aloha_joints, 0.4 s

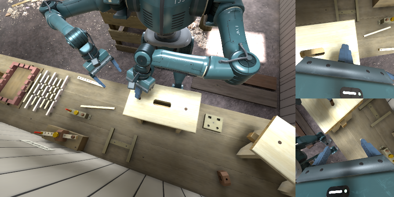R joints 73 73 -65 131 -86 75 -4, 376 -204 271, 21 37 -91, 88 -48 0, 97. L joints 91 13 -88 106 -111 83 71, 440 -57 260, 39 -17 -91, -40 -92 0, 0. Torso joints 433. Base. Camera 637 88 826, -31 -16 -94, -22 97 -9
[1.595, 0.229, -1.531, 1.854, -1.944, 1.451, 1.230, 0.00, 1.282, 1.266, -1.131, 2.284, -1.501, 1.312, -0.064, 0.88, 0.433, 0.000, 0.000, 0.000]

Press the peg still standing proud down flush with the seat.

[1.579, 0.230, -1.546, 1.856, -1.964, 1.439, 1.236, 0.00, 1.282, 1.266, -1.131, 2.284, -1.501, 1.312, -0.064, 0.88, 0.433, 0.000, 0.000, 0.000]
